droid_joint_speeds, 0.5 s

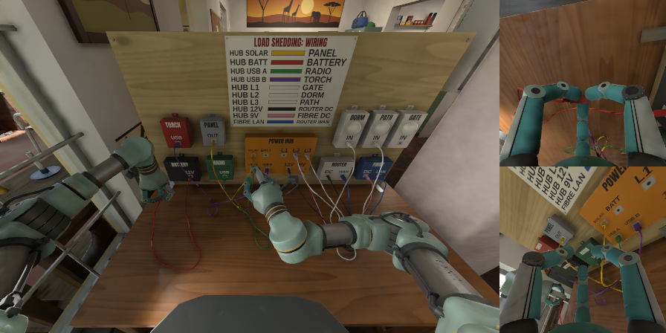R joints 64 29 -87 132 7 -100 -77, 542 -16 258, 95 31 0, 6 -16 -99, 32, tips 0 -24 146, 21 12 147, -20 12 146. L joints 72 44 -65 74 114 -120 -92, 582 360 101, 2 1 -100, 93 37 2, 10, tips 0 13 131, 10 -5 131, -13 -7 132. Torso joints 358. Base. Head 0 36. Camera 114 2 608, 81 0 -59, 0 -100 0

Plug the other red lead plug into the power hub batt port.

[-0.05, -0.22, 0.02, 0.04, 0.06, -0.17, -0.06, 0.77, 0.000, 0.000, 0.000, 0.000, 0.000, 0.000, 0.000, 0.000, 0.000, 0.38, -0.17, -0.35, 0.37, 0.35, -0.07, 1.15, 1.00, 0.000, 0.000, 0.000, 0.000, -0.002, 0.000, 0.001, 0.002, -0.002, 0.000, 0.000, 0.000, 0.000, 0.00, 0.00]
